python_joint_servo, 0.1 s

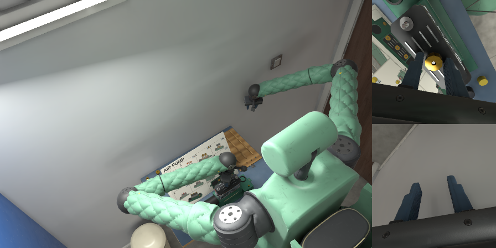R joints 88 57 -120 93 -112 53 -101, 807 -482 123, 24 -14 -96, 50 86 0, 41. L joints 64 31 -100 130 -123 87 143, 444 -4 155, 0 0 -100, -67 75 0, 32. Torso joints 897. Base. Camera -205 496 1636, 58 -28 -76, -53 -84 -10
right.servo_j([1.538, 0.997, -2.103, 1.632, -1.961, 0.925, -1.771])
right.gripper.move(0.041)
left.servo_j([1.117, 0.548, -1.740, 2.269, -2.140, 1.525, 2.499])
left.gripper.move(0.032)
torso.move(0.897)
base.move(0.000, 0.000, 0.000)

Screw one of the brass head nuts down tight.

right.servo_j([1.538, 0.997, -2.103, 1.631, -1.960, 0.926, -1.771])
left.servo_j([1.074, 0.553, -1.696, 2.267, -2.152, 1.559, 2.764])
